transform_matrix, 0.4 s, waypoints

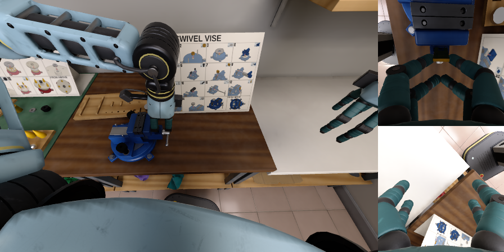R 397 -349 180, 0 0 -100, -82 58 0, 96, tips 19 -56 131, 19 56 131, -19 56 131, -19 -57 131. L 335 137 132, 7 16 -98, 97 21 10, 19, tips 19 18 130, 19 -17 131, -19 -7 127, -19 7 127. Base. Camera 122 13 454, 55 11 -83, 19 -98 0
right matrix: -0.577 -0.816 -0.001 0.397 -0.816 0.577 -0.003 -0.349 0.003 -0.001 -1.000 0.180; gripper: 0.096; thumb: 0.019 -0.056 0.131; index: 0.019 0.056 0.131; middle: -0.019 0.056 0.131; ring: -0.019 -0.057 0.131
left matrix: -0.220 0.973 0.071 0.335 0.965 0.206 0.160 0.137 0.141 0.104 -0.985 0.132; gripper: 0.019; thumb: 0.019 0.018 0.130; index: 0.019 -0.017 0.131; middle: -0.019 -0.007 0.127; ring: -0.019 0.007 0.127
base: 0.000 0.000 0.000

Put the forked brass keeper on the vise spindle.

right matrix: -0.578 -0.816 -0.001 0.397 -0.816 0.578 -0.003 -0.349 0.003 -0.001 -1.000 0.180; ring: -0.019 -0.056 0.131
left matrix: -0.218 0.974 0.064 0.335 0.961 0.203 0.190 0.133 0.172 0.103 -0.980 0.126; gripper: 0.004; thumb: 0.019 0.009 0.127; index: 0.019 -0.006 0.126; ring: -0.019 0.006 0.127
